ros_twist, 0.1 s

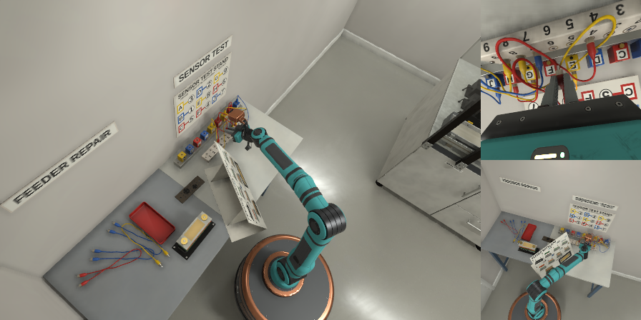R 808 -267 92, 87 6 -48, -6 100 0, 13. Camera 302 538 1339, 22 -48 -85, -77 -62 15

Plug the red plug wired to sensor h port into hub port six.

twist: {linear: {x: -0.011, y: 0.010, z: -0.055}, angular: {x: 0.00, y: 0.00, z: 0.00}}
gripper: {position: 0.000}
